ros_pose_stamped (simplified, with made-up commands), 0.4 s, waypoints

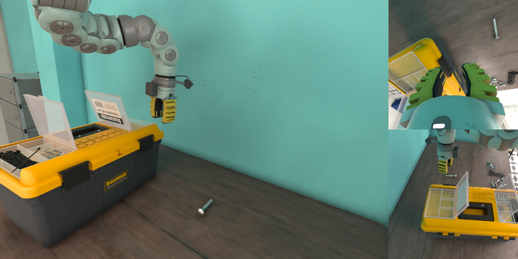R 420 213 262, -6 5 -100, 57 -82 -8, 34. Camera 397 -427 434, 19 93 -31, 98 -18 6
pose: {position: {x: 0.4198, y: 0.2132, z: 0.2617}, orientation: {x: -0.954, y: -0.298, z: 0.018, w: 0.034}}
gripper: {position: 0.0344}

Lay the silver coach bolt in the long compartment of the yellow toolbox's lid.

pose: {position: {x: 0.5015, y: 0.1247, z: 0.1690}, orientation: {x: -0.921, y: -0.381, z: -0.061, w: 0.047}}
gripper: {position: 0.0329}
